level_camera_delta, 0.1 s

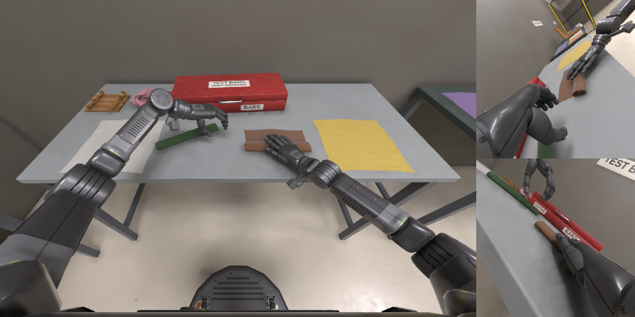R 158 570 463, -25 87 42, -44 -49 75, 28, tips 55 104 74, 26 142 99, 5 153 102, -18 145 98, -39 123 85. L -81 459 524, 33 94 12, -88 35 -32, 50, tips 15 -14 124, 21 -79 125, 4 -80 125, -13 -80 122, -27 -82 109. Base. Head 0 49. Camera 1395, 0 77 64, 100 0 0

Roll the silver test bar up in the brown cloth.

R501506499499500499497t500500500i501498502m500500499r500501500l500500500 L500500500500500500499t500500500i500500500m500500500r500500500l500500500 B500500500
